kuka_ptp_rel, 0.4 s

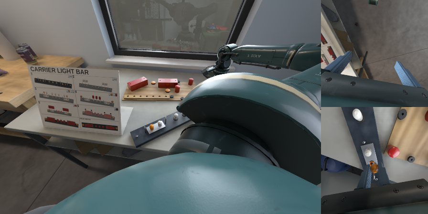R joints 70 126 -86 105 -81 76 -89, 157 -616 100, 1 0 -100, 92 -38 0, 18. L joints 124 42 -108 88 114 -97 44, 482 231 285, 0 0 -100, 0 100 0, 110. Torso joints 345. Base. Head -52 46. Camera 79 -63 474, 43 -55 -72, -78 -62 0

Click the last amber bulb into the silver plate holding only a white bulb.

R: PTP_REL {A1 0.14, A2 0.29, A3 -5.53, A4 -1.44, A5 -0.66, A6 -4.97, A7 -2.55}
R: GRIP(10.5)
L: PTP_REL {A1 0.04, A2 0.10, A3 0.00, A4 0.13, A5 -0.01, A6 0.02, A7 0.04}
